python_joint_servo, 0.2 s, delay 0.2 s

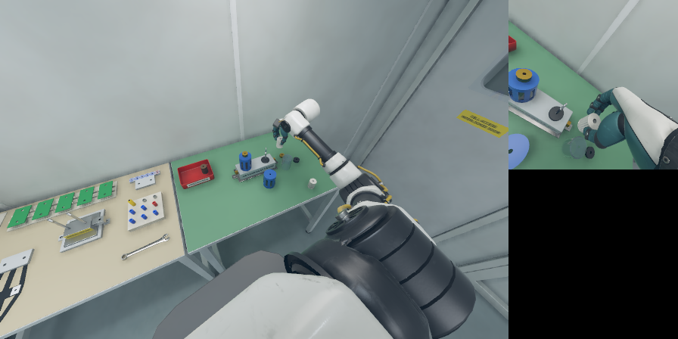R joints 13 50 99 42 -73 15, 491 -489 184, 0 0 -100, 99 -15 0, 24, tips 15 28 124, 24 66 125, 6 68 125, -10 43 56, -22 42 51. Torso joints 453. Base. Head -34 50. Camera 54 -50 701, 53 -36 -77, -56 -83 0
arm.servo_j([0.227, 0.869, 1.720, 0.729, -1.267, 0.270])
arm.gripper.move(0.024)
arm.move_thumb(0.015, 0.028, 0.124)
arm.move_index(0.024, 0.066, 0.125)
arm.move_middle(0.006, 0.068, 0.125)
arm.move_ring(-0.010, 0.043, 0.056)
arm.move_little(-0.022, 0.042, 0.051)
torso.move(0.453)
base.move(0.000, 0.000, 0.000)
head.move(-0.597, 0.874)

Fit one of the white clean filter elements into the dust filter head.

arm.servo_j([0.367, 0.651, 1.715, 0.576, -1.413, 0.168])
arm.gripper.move(0.009)
arm.move_thumb(0.015, 0.036, 0.122)
arm.move_index(0.023, 0.063, 0.124)
arm.move_middle(0.006, 0.062, 0.123)
arm.move_little(-0.021, 0.042, 0.051)
